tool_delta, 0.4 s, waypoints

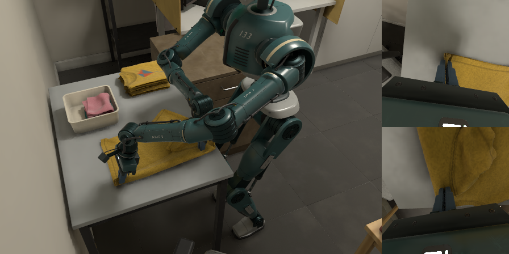R 39 962 927, 0 100 0, -54 0 84, 4. L -248 959 764, -26 96 -10, -39 -1 92, 4. Base. Camera 988, 0 68 73, 100 0 0

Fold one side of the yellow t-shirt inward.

R500510463500500502509 L501500498501500500499 B500500500
